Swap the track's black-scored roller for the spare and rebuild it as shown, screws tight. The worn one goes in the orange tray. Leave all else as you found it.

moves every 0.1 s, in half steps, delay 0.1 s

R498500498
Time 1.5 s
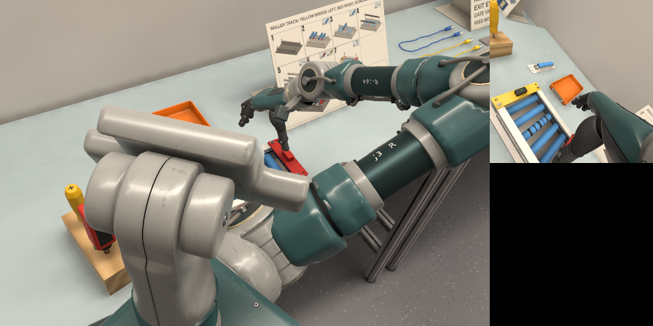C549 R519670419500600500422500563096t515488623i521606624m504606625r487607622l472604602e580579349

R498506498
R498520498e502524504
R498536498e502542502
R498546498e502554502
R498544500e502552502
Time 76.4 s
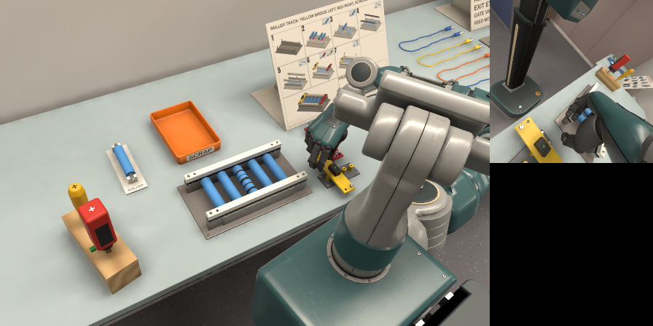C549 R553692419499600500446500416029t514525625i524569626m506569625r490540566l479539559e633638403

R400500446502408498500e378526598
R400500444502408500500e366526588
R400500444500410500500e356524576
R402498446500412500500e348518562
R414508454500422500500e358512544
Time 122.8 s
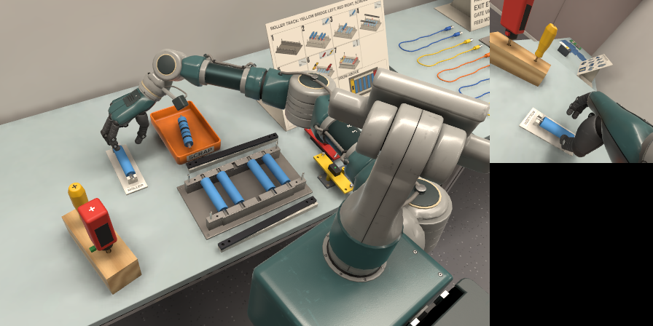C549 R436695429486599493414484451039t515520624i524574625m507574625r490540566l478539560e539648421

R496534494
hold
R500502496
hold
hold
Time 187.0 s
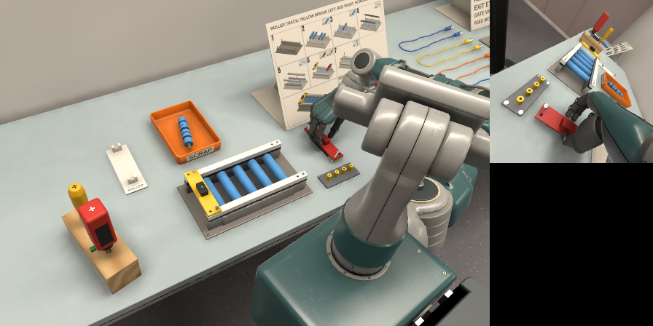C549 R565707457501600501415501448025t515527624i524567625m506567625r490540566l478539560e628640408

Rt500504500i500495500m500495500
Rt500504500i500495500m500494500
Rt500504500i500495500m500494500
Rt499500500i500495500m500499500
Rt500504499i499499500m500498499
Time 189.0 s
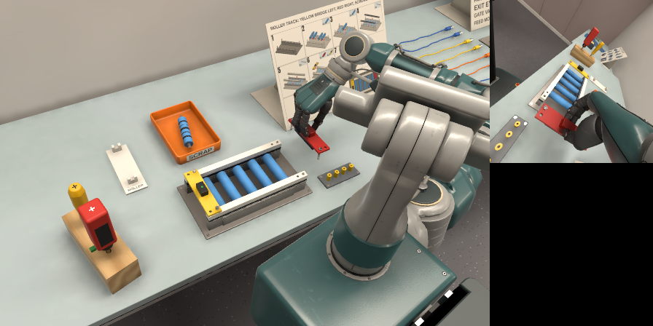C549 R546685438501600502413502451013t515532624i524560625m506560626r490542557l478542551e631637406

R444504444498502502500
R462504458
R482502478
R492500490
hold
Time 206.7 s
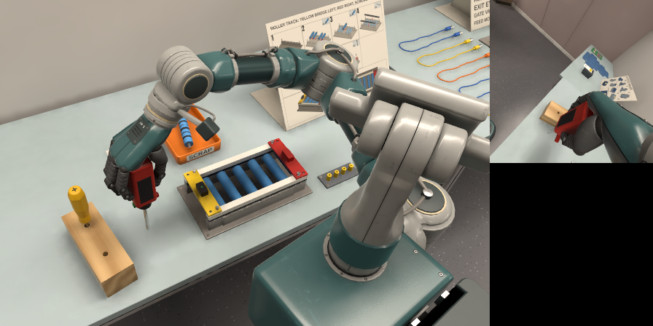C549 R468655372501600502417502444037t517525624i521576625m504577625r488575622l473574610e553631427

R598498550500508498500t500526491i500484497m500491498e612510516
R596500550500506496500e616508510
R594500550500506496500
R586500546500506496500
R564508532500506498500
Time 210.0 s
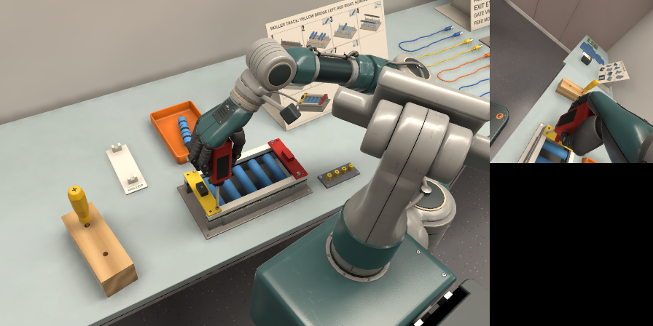C549 R497661388502600502412502453036t516525623i521576625m504577625r487575622l473574610e589637427

hold
R500512496
R502514496500502498500
hold
hold
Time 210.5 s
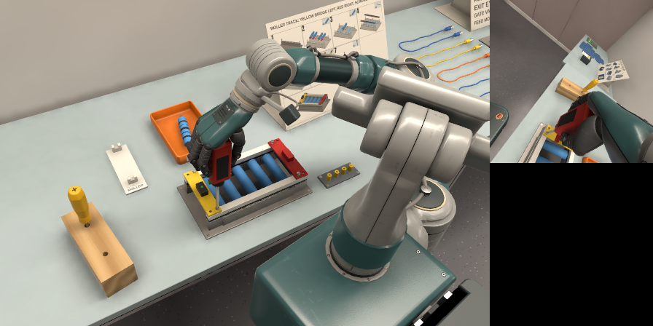C549 R497661388502600501411502454036t516525623i521576625m504577625r487575622l473574610e589637427

hold
R500512498500502496500
Rt500526491
R500514496500502498500
hold
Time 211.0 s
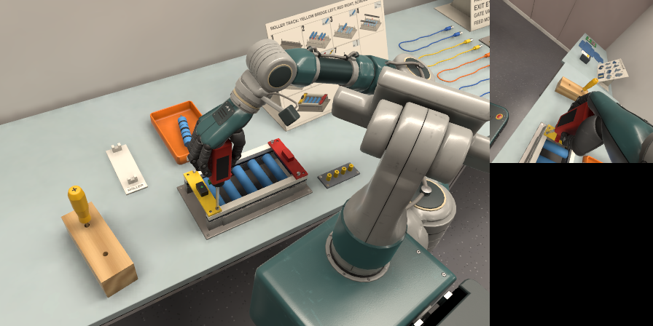C549 R497661388502600501411503455036t516525623i521576625m504577625r487575622l473574610e589637427

hold
hold
R502514498500502498500
hold
hold
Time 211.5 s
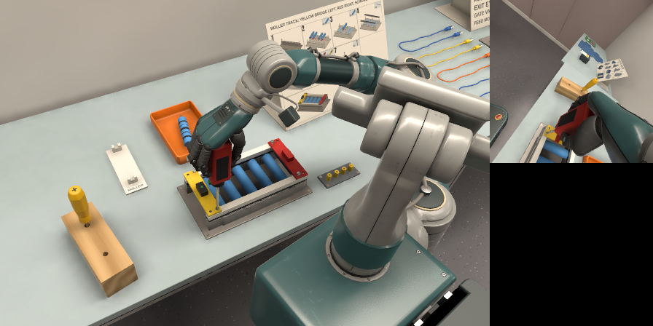C549 R497661388502600501410502456036t516525623i521576625m504577625r487575622l473574610e589637427

R500514496
hold
R500512496500502496500
R500514498
R498498498500500500500t509527493i498489498m499488498r501495499
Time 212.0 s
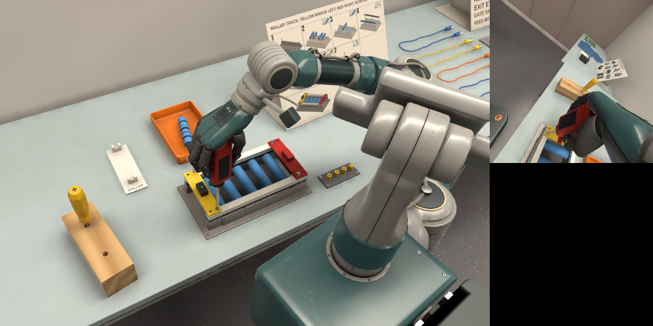C549 R497661388502600501411502455036t505524622i522572625m506579625r487576622l473574610e589637427

Rt519527493r501495499
Rt520528492i498492498m498487497
Rt521529491
Rt522529491
hold
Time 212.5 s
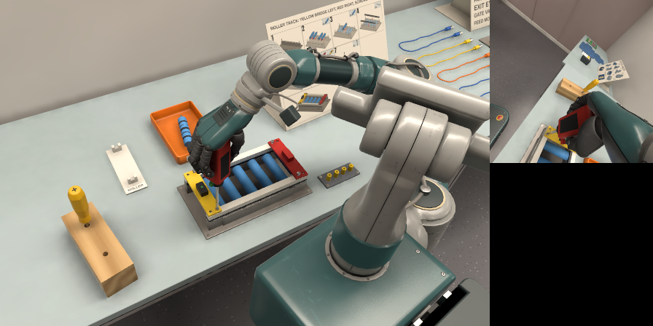C549 R497661388502600500412502453036t504524622i522572625m506579625r487575622l473574610e589637427

R500496498500494500500t524529491i498491498m497487497
R502494500500478502500t525530490
R502492500500466502500
R502492500500464502500
R502490498500464502500t520529489i498487497
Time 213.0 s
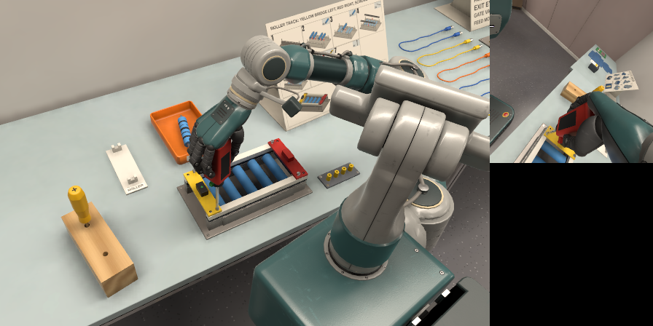C549 R497661389502600500424502435037t513525623i522575625m505579626r487573622l473574610e586639428

R504490498500462502500
R502488498500460502500t513528490i498484497r501498500
R502488500500462502500t509527491e472500502
R500484498500472502500t505526491i498482496r501503501e478494502
R500480498500486502500t502525491i498481496r500507501
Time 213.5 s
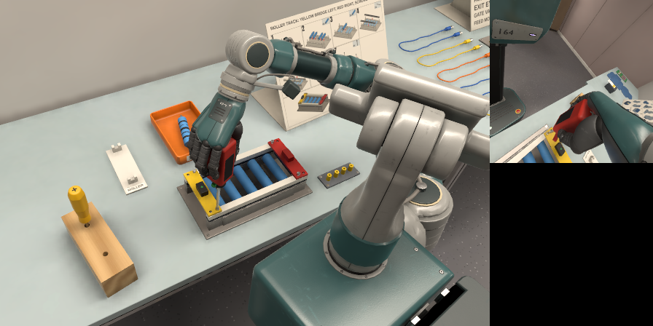C549 R497659390501600501450501414035t527526624i520577625m503574625r487568621l473574610e580640428

R500490498t497525491m500493498r500506501
Rt495525491i501483496m500495498r500496499
R500498498500500498500t494525492
hold
Rt495525491m501493498r500499500
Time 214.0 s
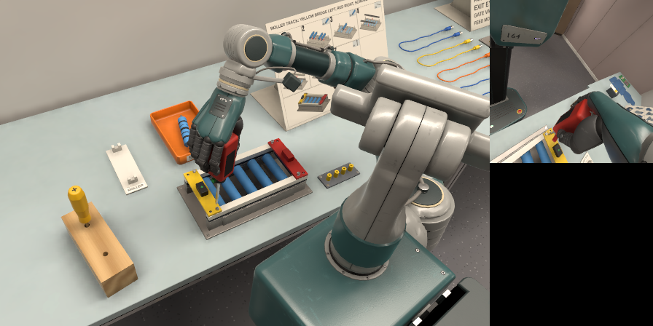C549 R498658390501600501451501413035t524525624i520576625m502574624r487570622l473574610e579640429

hold
Rt494526491
R504494498
R518488506500506500500
R538482518500514500500t496526491i500484497m501492498r501495499
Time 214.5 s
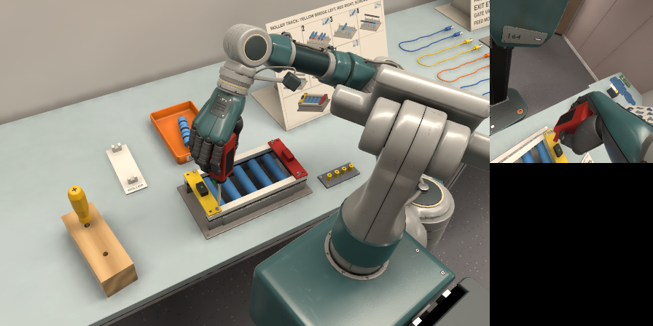C549 R499658390501600500450501413036t519525624i520576625m503576625r487573622l473574610e581640428

R566486536500522498500
R588492546500528496500
R598498552500532496500
R598498552500534496500
R596498552498534494500t496526491i501485497
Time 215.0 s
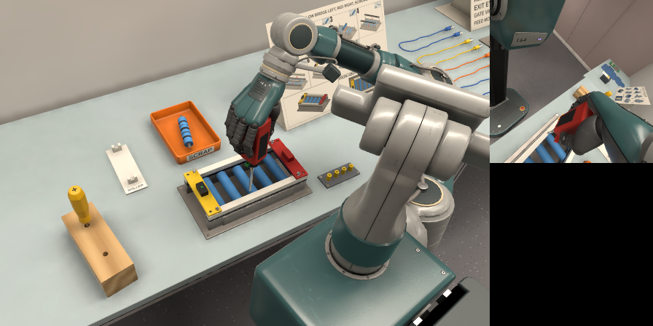C549 R520656402503600499431502428036t518525624i520576625m503576625r487573622l473574610e607639422

R596496552498534494500
R594496550500532496500
R584498546500528496500
R562502532500522496500
R538506520500514498500
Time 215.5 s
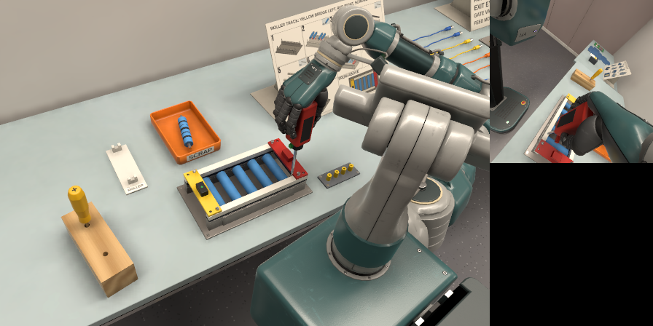C549 R541656414506600496415503448037t516524624i521575625m503576625r487573622l473574610e629636407

R516504508
hold
hold
R500498496502500500500
R500498494504500500500
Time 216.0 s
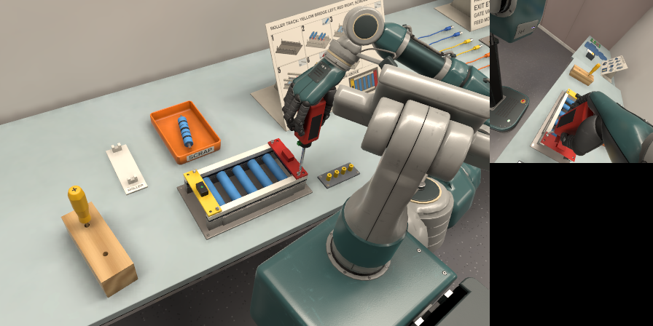C549 R543657416506600497413503450037t516524624i521575625m503576625r487574622l473574610e631635405

R502496494504500500500t497527491m501491498r501493498
R500496494504500502500
R500498494504500502500
R500498494504500502500
R500498494504500502500i499487498r501494498
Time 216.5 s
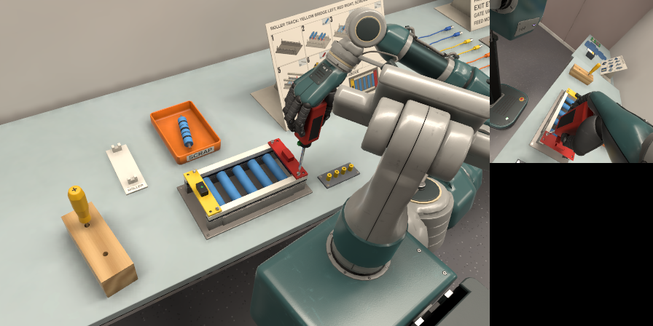C549 R544658415505600500413504450037t515524624i521575625m504576625r487574622l473574610e632635404

R500498494504500502500
hold
R500496496
Rr501495499
hold
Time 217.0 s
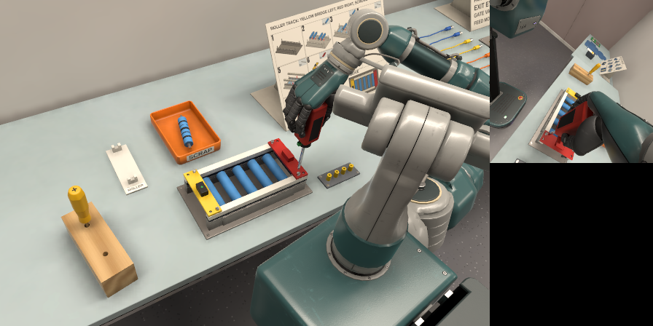C549 R544658415504600502413504450037t514524624i521575625m504577625r488575622l473574610e633635403

hold
hold
R500498496498500498500
Rt501527491
R500496496496500498500
R500496496498500500500
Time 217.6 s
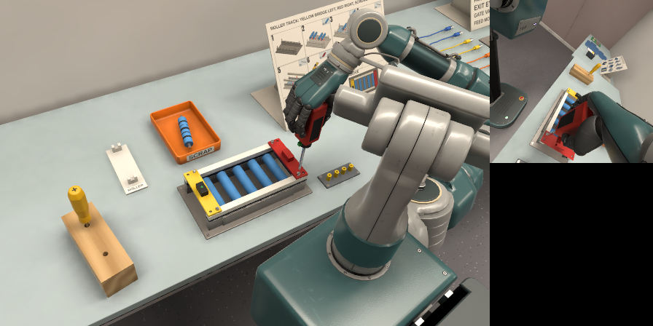C549 R544658415505600500413505450037t514524624i521575625m504577625r488575622l473574610e633635404

hold
hold
hold
hold
R498502498
R498510496
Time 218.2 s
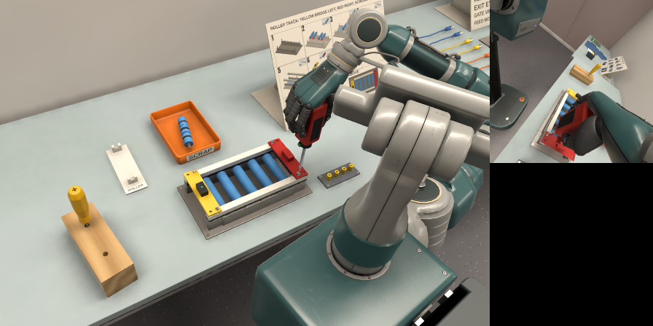C549 R544658415505600499413504450037t514524624i521575625m504577625r488575622l473574610e633635404

R498518496500502500500
R500520496
R500518498t502527491i500486497r500495499
R500518498
R500516498500502498500
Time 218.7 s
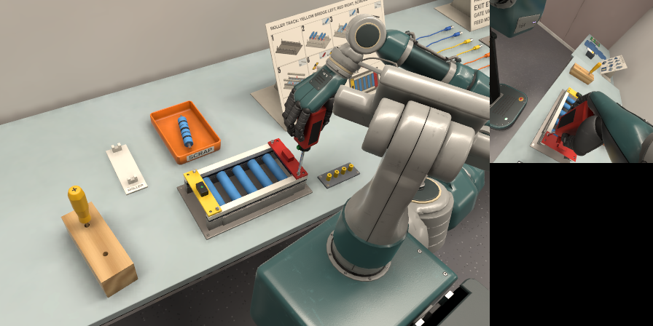C549 R544660414504600500413503451037t514524624i521575625m504576625r488575622l473574610e634635403

R502512500t503527491i500485497r500496499
hold
hold
R500512498500502498500
hold
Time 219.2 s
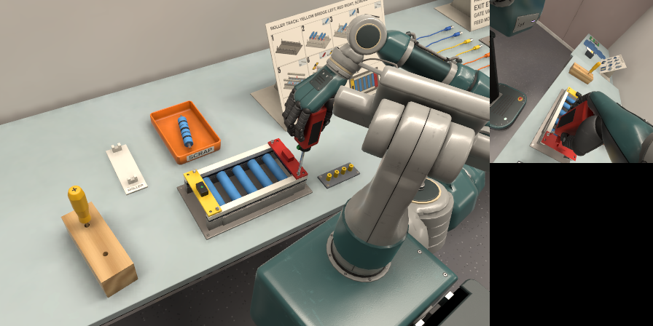C549 R544660414504600500412503452036t516524624i521575625m504576625r487574621l473574610e634635402

hold
R500512498
R500512498500502498500
hold
hold
